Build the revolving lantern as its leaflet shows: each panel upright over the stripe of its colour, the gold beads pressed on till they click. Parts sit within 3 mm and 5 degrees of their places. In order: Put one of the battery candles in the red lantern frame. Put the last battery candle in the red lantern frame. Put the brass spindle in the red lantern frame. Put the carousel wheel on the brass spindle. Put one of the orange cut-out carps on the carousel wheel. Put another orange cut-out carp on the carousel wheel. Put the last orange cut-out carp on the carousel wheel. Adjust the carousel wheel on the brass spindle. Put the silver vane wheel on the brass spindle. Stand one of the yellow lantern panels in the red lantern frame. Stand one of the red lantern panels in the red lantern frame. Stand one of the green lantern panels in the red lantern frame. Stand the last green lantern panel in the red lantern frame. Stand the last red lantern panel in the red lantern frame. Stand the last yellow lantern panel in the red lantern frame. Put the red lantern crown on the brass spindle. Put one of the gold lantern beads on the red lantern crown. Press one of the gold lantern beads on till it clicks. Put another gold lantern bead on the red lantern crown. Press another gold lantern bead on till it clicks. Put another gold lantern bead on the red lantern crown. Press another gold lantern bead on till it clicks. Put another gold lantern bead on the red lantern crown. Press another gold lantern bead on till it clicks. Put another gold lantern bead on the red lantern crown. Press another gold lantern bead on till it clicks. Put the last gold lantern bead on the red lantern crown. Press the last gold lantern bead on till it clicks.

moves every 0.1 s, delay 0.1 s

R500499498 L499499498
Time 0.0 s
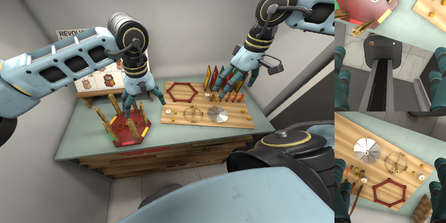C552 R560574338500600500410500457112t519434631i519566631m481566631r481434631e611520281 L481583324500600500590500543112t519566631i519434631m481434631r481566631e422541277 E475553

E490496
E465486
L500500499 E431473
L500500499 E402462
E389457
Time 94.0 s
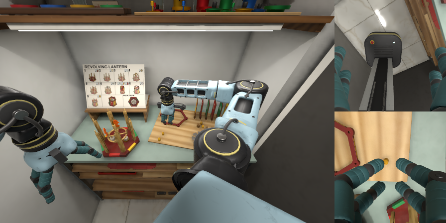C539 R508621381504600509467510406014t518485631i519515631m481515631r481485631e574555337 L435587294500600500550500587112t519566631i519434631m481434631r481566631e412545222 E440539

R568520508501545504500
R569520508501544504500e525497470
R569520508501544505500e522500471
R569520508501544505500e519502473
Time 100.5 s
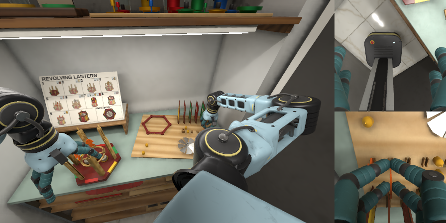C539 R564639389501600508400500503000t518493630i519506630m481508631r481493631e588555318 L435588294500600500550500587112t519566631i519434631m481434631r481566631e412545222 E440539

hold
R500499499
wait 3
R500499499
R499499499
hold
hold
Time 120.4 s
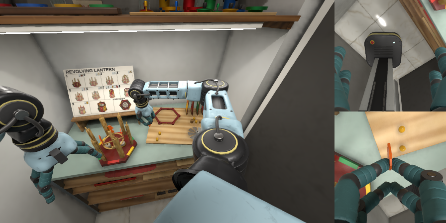C539 R469615374508599513592498461000t519494630i519506631m481505630r481496630e540560354 L436587294500600500550500587112t519566631i519434631m481434631r481566631e413544222 E440539

R446452470499525498500e437493506
R446453470499525499500
R445455469499525499500
R446463469500524499500e437479491
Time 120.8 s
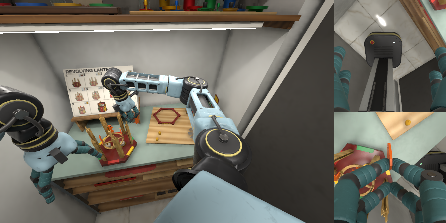C539 R453600365513599509578495438000t519494630i519506631m481505630r481496630e521557355 L436587294500600500550500587112t519566631i519434631m481434631r481566631e413544222 E440539

R449490471500523499500e444484489
R454519474500521499500e451493487
R458544477500520499500
R460556478500518500500
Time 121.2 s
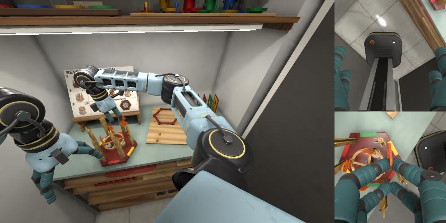C539 R437602357517598505561494421000t519494630i519506631m481505630r481496630e505555351 L436587294500600500550500587112t519566631i519434631m481434631r481566631e413544222 E440539

R463559480500517500500
R466556481500516501500
R473547484500513501500
R480536487501510501500
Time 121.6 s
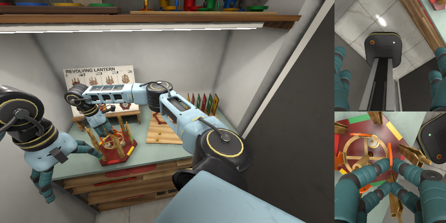C539 R426618351518598501546493412000t519494630i519506631m481505630r481496630e493561346 L436587294500600500550500587112t519566631i519434631m481434631r481566631e413544222 E440539

R488523492t499524485i500461469
hold
R499504498500501501500
hold
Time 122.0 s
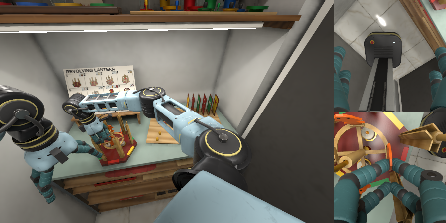C539 R423624350518598501542493409000t518494630i519506631m481505630r481496630e490563343 L436587294500600500550500587112t519566631i519434631m481434631r481566631e413544222 E440539

hold
R501503499499499500500
R501507499497497499500
R501510499
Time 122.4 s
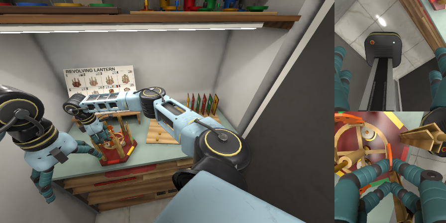C539 R423625350518598500542492410000t518494630i519506631m481505630r481496630e490564343 L436587294500600500550500587112t519566631i519434631m481434631r481566631e413544222 E440539

R501511499
R501511499
R501510499
hold
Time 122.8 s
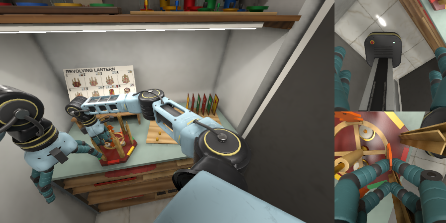C539 R423629350519598498544490411000t518494630i519506631m481505630r481496630e489565343 L436587294500600500550500587112t519566631i519434631m481434631r481566631e413544222 E440539

hold
R500501499
hold
hold
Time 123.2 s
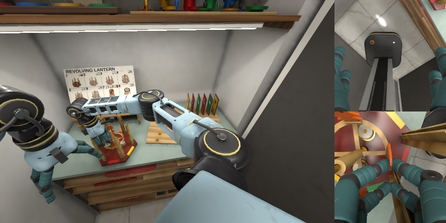C539 R423630350518598499544490411000t518494630i519506631m481505630r481496630e489566343 L436587294500600500550500587112t519566631i519434631m481434631r481566631e413544222 E440539

hold
R501499498
Rt500515492i500474484m500478486r500522486
Rt500503499i500495498m500496498r500504498
Rt500498500i500502500m500502500r500498500
Rt500496500i500504500m500504500r500496500
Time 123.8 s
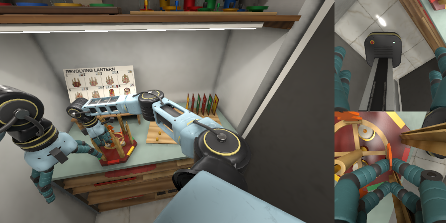C539 R423630350518598499544490411000t518493631i519508632m481506630r481494630e489566343 L436587294500600500550500587112t519566631i519434631m481434631r481566631e413544222 E440539

Rt500496500i500504500m500504500r500496500
hold
Ri500502500
hold
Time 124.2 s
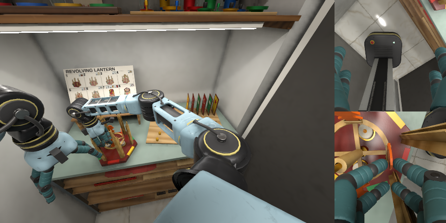C539 R423630350518598499544490411006t518489631i519512632m481510630r481490630e489566343 L436587294500600500550500587112t519566631i519434631m481434631r481566631e413544222 E440539

R501496499
R501487499
R501473500i500501500r500499500
R501457503t500499500m500501500r500498500
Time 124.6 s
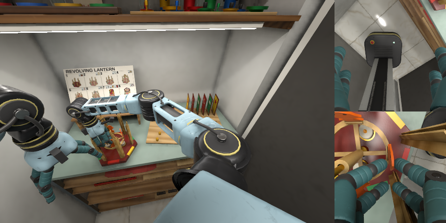C539 R423628350518598499544490411007t518489631i519512632m481510630r481490630e489564343 L436587294500600500550500587112t519566631i519434631m481434631r481566631e413544222 E440539

R502448509500499500500t500491500i500509500m500510501r500490501
R503447519501496500500t500489500i500510499m500512501r500488500
R504454526502491500500r500490500
R505467528504485501500
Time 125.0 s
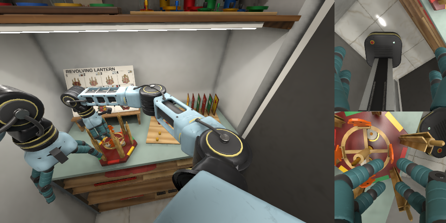C539 R424613354518598499546491412023t518480631i519520631m481519631r481481631e490558344 L436587294500600500550500587112t519566631i519434631m481434631r481566631e413544222 E440539

R505483527506480501500i500502500
R505502524507478501500
R504519521506478501500
R503536516505481501500
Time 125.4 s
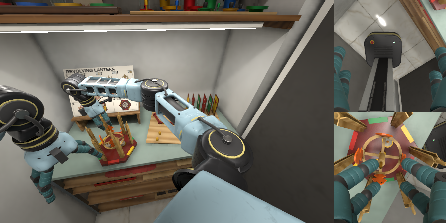C539 R425609363516598508563496422029t518478631i519522631m481522631r481478631e492556345 L436587294500600500550500587112t519566631i519434631m481434631r481566631e413544222 E440539

R503544513504485501500
R502542509503490501500
R502533505503493501500
R501519502
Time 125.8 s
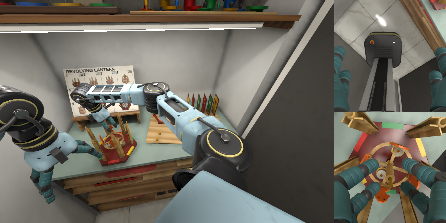C539 R425621367514598514574499433029t518478631i519523631m481523631r481477631e493561346 L436587294500600500550500587112t519566631i519434631m481434631r481566631e413544222 E440539

hold
hold
hold
hold
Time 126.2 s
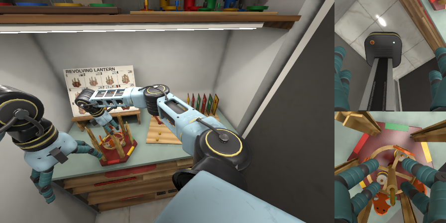C539 R425625368513598516576500435029t518478631i519523631m481523631r481477631e494562346 L436587294500600500550500587112t519566631i519434631m481434631r481566631e413544222 E440539

R502499497
R503499496499500500500t500505500i500495500m500495500r500505500
Rr500510500
Ri500495500m500495500r500506500
Rt500505500i500495500m500495500r500504500
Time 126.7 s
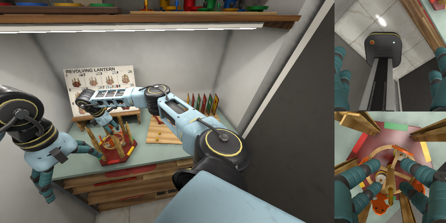C539 R426625367513598515576500435021t518482631i519519631m481519631r481483631e494562346 L436587294500600500550500587112t519566631i519434631m481434631r481566631e413544222 E440539

Rt500505500i500495500m500495500r500503500
Rt500501500i500498500m500498500r500501500
Rt500504499i500493498m500493498r500508498
Rt500507497i500487495m500487495r500514495
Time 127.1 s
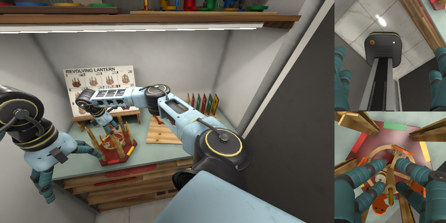C539 R426625367513598515576500435012t518486631i519514631m481515631r481486631e494562346 L436587294500600500550500587112t519566631i519434631m481434631r481566631e413544222 E440539

Rt500512495i500482491m500481491r500520491
Rt500509496i500486494r500518492
Rt500495503i500508504m500499501r500499501
Rm500499501
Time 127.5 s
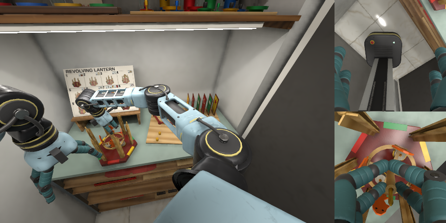C539 R426625367513598515576500435000t518492628i519504627m481513631r481488630e494562346 L436587294500600500550500587112t519566631i519434631m481434631r481566631e413544222 E440539

hold
hold
Rm500497499
hold
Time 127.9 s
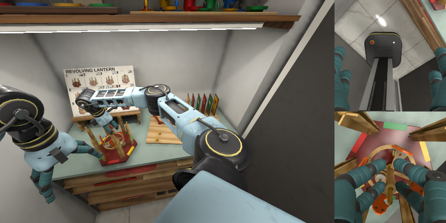C539 R426625367513598515576500435009t518487631i519512631m481514632r481486632e494562346 L436587294500600500550500587112t519566631i519434631m481434631r481566631e413544222 E440539

Rr500502500
Rm500497499r500502499
R501499498500502500500r500503499
R501499498500506500500m500497499
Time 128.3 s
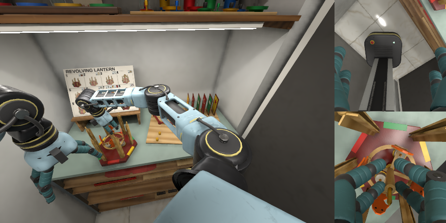C539 R426625367513598515576500435009t518487631i519513631m481514632r481486632e494562346 L436587294500600500550500587112t519566631i519434631m481434631r481566631e413544222 E440539

R502499498500511500500
R502499497500514500500m500496499r500504499
R502499497500516500500m500496498r500504498
R501499496501516500500
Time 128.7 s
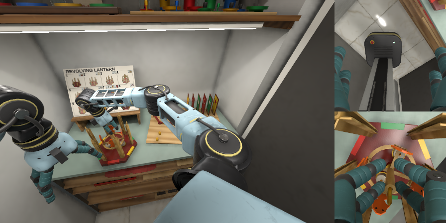C539 R426625367514598513568500427009t518487631i519513631m481514632r481486632e493562346 L436587294500600500550500587112t519566631i519434631m481434631r481566631e413544222 E440539

R501499496501515500500m500496498r500504498
R501499497r500505498
hold
R501499498500502500500
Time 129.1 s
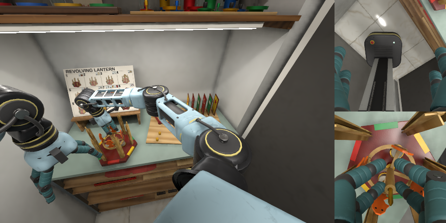C539 R426625367516598511557500418009t518487631i519513631m481514631r481486631e493563345 L436587294500600500550500587112t519566631i519434631m481434631r481566631e413544222 E440539

Rm500495499
hold
Rr500506499
Rt500491500i500510500m500505499r500496499
R501499499m500507498r500494499
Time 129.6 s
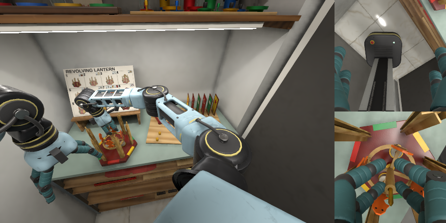C539 R426625366516598511556500417010t518487631i519513631m481514631r481486631e493563345 L436587294500600500550500587112t519566631i519434631m481434631r481566631e413544222 E440539

Rm500508498r500492499
Rm500506500
Rr500496501
hold
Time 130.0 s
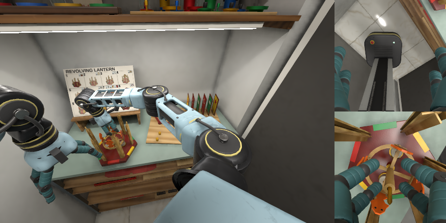C539 R426625367516598511556500417028t518478631i519522631m481521630r481479630e493563345 L436587294500600500550500587112t519566631i519434631m481434631r481566631e413544222 E440539

Rm500501501
hold
hold
R505489499500501500500
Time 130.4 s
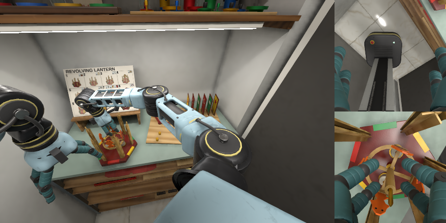C539 R426625367516598511556500417028t518478631i519523631m481523631r481477631e493563345 L436587294500600500550500587112t519566631i519434631m481434631r481566631e413544222 E440539

R510478500500502500500
R519463501500503501500
R528453503500505501500t500498500i500502500m500501500r500499500
R539450505500508502500
